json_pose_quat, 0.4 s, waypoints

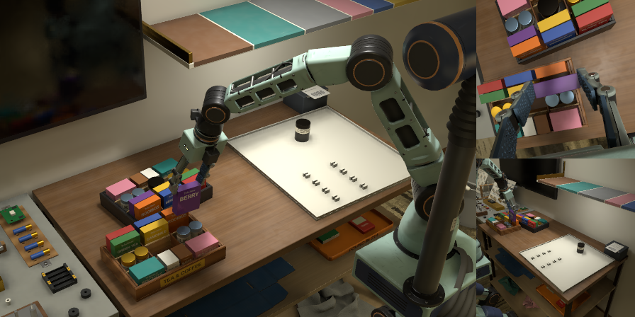R 503 369 181, 34 9 -94, 1 -100 -9, 70. Base. Camera -628 1072 1163, 66 -50 -56, -59 -81 3
{"arm": {"position": [0.503, 0.369, 0.181], "rotation": [0.046, -0.984, 0.005, -0.172], "gripper": 0.070}, "base": [0.000, 0.000, 0.000]}

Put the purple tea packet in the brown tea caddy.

{"arm": {"position": [0.502, 0.384, 0.169], "rotation": [0.049, -0.983, 0.002, -0.175], "gripper": 0.066}}
